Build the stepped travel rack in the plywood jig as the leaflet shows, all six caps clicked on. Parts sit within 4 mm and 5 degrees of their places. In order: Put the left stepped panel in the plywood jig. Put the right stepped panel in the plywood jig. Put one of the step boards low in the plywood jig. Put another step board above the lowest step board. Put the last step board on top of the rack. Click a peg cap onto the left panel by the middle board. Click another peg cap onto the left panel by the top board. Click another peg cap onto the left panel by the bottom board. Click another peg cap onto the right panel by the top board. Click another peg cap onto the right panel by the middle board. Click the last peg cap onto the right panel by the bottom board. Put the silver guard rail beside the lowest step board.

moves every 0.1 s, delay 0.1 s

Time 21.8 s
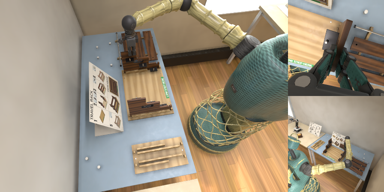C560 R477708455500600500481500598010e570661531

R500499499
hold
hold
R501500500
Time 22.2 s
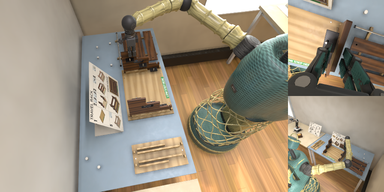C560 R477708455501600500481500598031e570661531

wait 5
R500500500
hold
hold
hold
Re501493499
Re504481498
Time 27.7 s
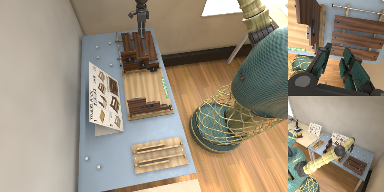C560 R496688491500600500497500600031e602586517

R498500496
R498500497
hold
hold
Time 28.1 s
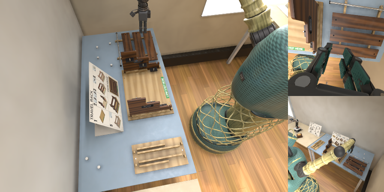C560 R497688493500600501498499600031e606586519

hold
hold
R501490502e504503508
R503481506e509507517
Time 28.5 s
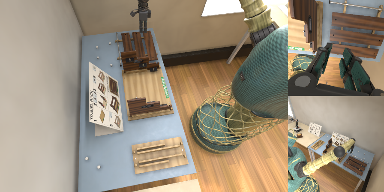C560 R497688493500600501498499600031e606586519

R505479513500503500500e512509522
R507484517500506500508e512509522
R506490516500510500500e511504515
R505495514500515500517e508499506
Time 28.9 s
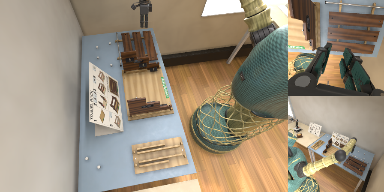C560 R499680499500600501505499600037e611589528

R505499513500517500500e506496502
R506503513500518499510e505496501
R506508514500519499500e504497501
R505513515500519500509e503499501
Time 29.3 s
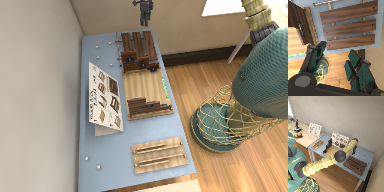C560 R501680505501600500530499595059e614588530

R504522514500518500500e501502502
R505531513500517500509e497505503
R505539513500517500500e495507503
R505542514500518500510e493509502
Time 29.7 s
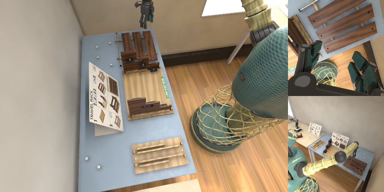C560 R503691511501600500555500584077e614589530

R505543514500519500500e492510502
R505543514500519500500e491510502
R505543514500518501500e490510501
R506544515500518500500
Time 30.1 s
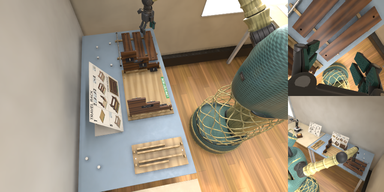C560 R505710517501600500576499565086e610594531

R506543515501518500500
R505543514501519500500e487513499
R505542514500519501500e487513499
R505542514500518501500e487515499
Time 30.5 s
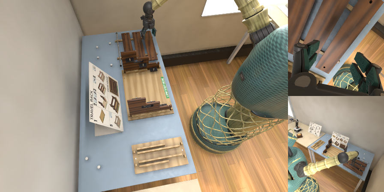C560 R508729524501600500591499541086e605599532

R506541514500517500503e487516499
R505538512500516500500e488516500
R504530510500510501500e491514502
R503521507
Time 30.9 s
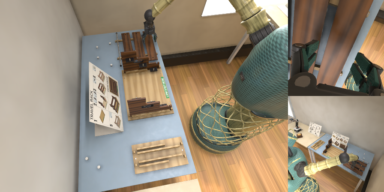C560 R510747530501600500598499518089e599607531

R502510504
hold
R500499499
hold
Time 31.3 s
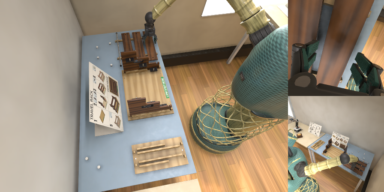C560 R510751531500600500598500517089e598610532

R500500499
R501505499
R502510499
R502514499
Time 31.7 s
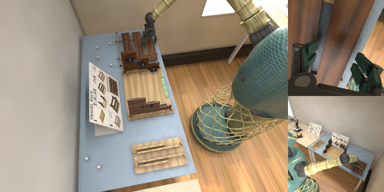C560 R511752531500600500598500517089e597610532

R501515500
R500514500
R500511499e493505496
R501506499e495502496
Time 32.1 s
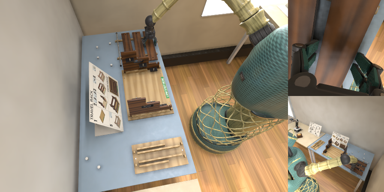C560 R511759531500600500598500517089e595614533

Re498500498
hold
R500499500500500500475
hold
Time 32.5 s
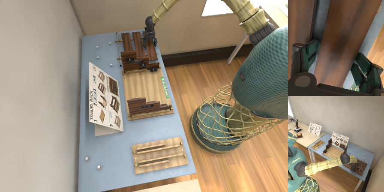C560 R511760531500600500598500518089e594614532

hold
hold
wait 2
R500490498
R501480496
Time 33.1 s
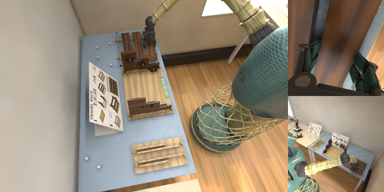C560 R511760531501600500598500518077e594614532

R505470488
R508465478
R510463469e510467484
R512465463
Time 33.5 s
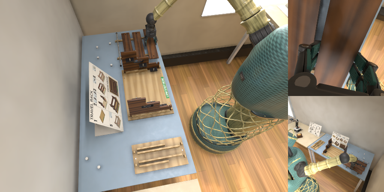C560 R513749526500600500598500517077e598606531

R513471461
R513479460
R512489456e498480476
R512496450e492482470
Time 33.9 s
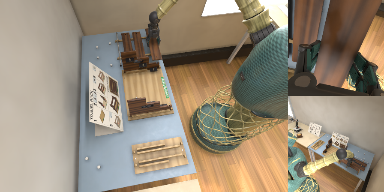C560 R518737511500600500598500517077e602594523

R512498447e491484470
R513497447e491486470
R512497447e491488469
R510498447e491490467
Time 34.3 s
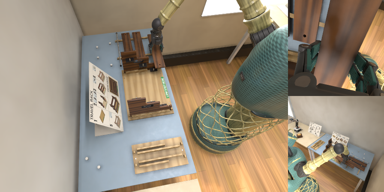C560 R523736489500600500598500517077e598586509

R508499446500499500500e490491466
R508499446e490493468
R507498446e491498478
R506498447e491500479
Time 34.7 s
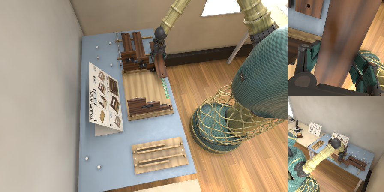C560 R527736466500600501598500518077e594582494

R505498447e490498471
R504498446e490498465
R502498446e491499464
R501500447499499500500e490504472
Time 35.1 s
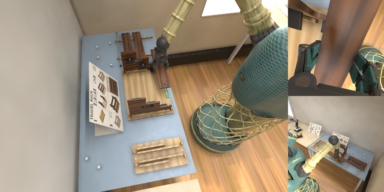C560 R529735443500600501598499518077e590581481

R500503451e487509481
R500506456e487510479
R499507466e489508479
R499507476e492506483
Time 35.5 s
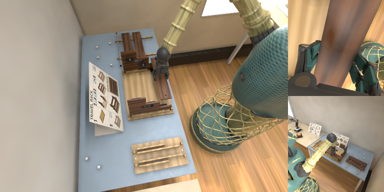C560 R529737422501600501598499519077e585583469

R499503489e496503492
hold
R501499500
hold
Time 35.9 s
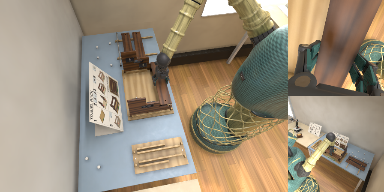C560 R529739416500600500598500519077e583585464

R500500500
R498506501
R497513501
R494519500
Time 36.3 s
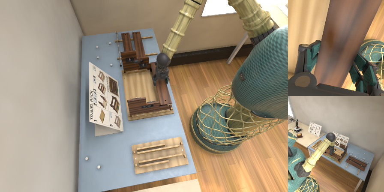C560 R529740416500600500598500519077e582585464

R492520499e488515492
R495518500e491511486
R498515499
R500511498
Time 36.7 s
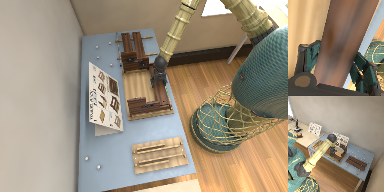C560 R526748416501600499598499519077e577591463

R500510500
R500510500
R500510500
R501507499
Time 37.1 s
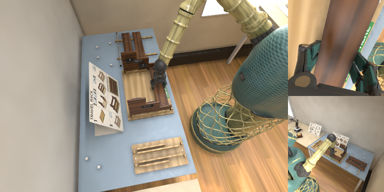C560 R526753416500600501598499519077e575594459

hold
hold
hold
R500499500500500500500
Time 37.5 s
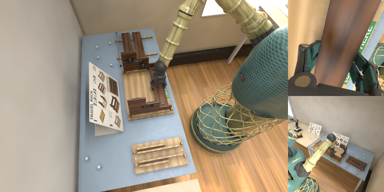C560 R526755416500600501598500519077e574595458

hold
hold
hold
hold
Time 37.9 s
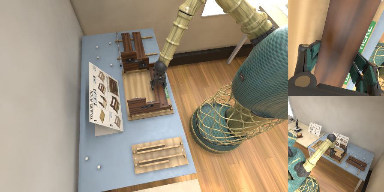C560 R526755416500600501598500519077e574595459

hold
hold
hold
hold
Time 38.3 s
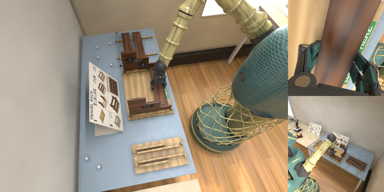C560 R526755416500600501598500519077e574595459

R500500500500500500511
hold
hold
hold
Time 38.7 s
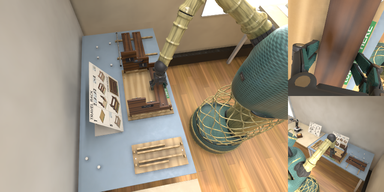C560 R526755416500600501598500519088e574595459

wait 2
R501490500499500500500
R501480502
R504472510
R507471521e518480524
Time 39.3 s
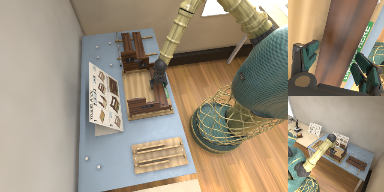C560 R526751416500600501598500519088e576593462

R510478534e519482531
R510486546500500499500e518487537
R509489553e518491542
R506489554e519493543
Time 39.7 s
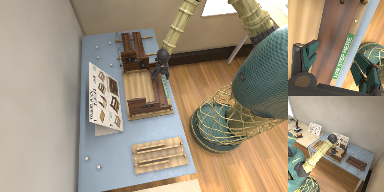C560 R530741430500600500598500519088e584585474

R502489555e519496544
R498491555e518499543
R493495554e515504540
R490499554e512509539
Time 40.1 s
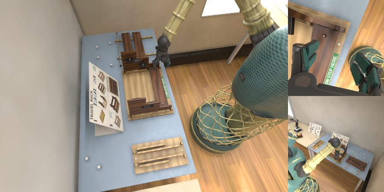C560 R531737453501600500598500519088e592583494

R485501554e509512536
R481503552e506515533
R478507550e502520530
R475510548e499523527
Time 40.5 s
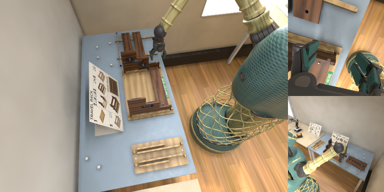C560 R525737477501600500598499519088e597589510

R472510547e497524523
R470510545e495525520
R468509543e493526517
R467510542e491528514
